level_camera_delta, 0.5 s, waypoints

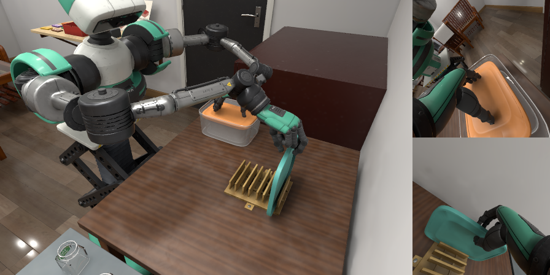R 223 435 561, 23 97 -13, 84 -26 -48, 25, tips 15 27 124, 24 67 126, 6 67 125, -10 40 66, -21 39 60. L 100 524 926, -2 100 1, 86 2 -51, 96, tips 13 11 123, 21 -104 125, 2 -106 124, -12 -105 122, -27 -101 104. Base. Camera 1427, 0 58 81, 100 0 0

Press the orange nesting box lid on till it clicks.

R502500501500500500499t500500500i500500500m500500499r500500499l500500500 L503493504500500499500t504499501i500501500m502503502l499497498 B500500500
